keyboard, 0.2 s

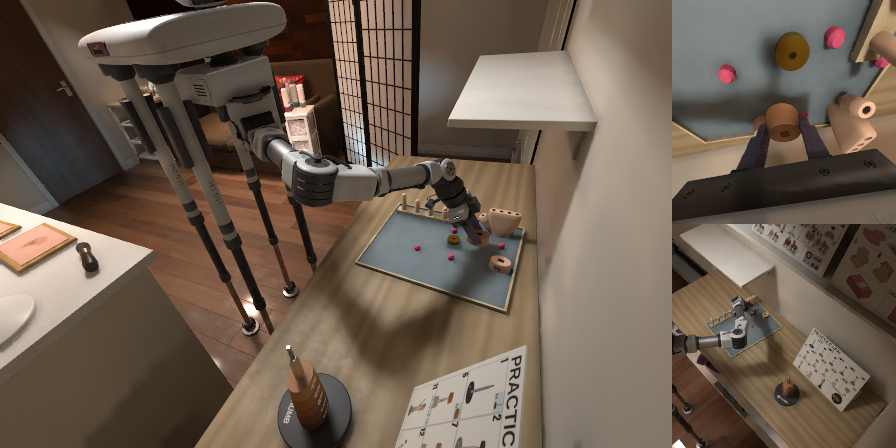R 325 608 689, 47 86 -21, 42 -1 91, 41. Base. Camera 680, -8 60 80, 99 14 0

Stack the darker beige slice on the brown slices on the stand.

> a33 r28 s20 i2 e6 j1 x10
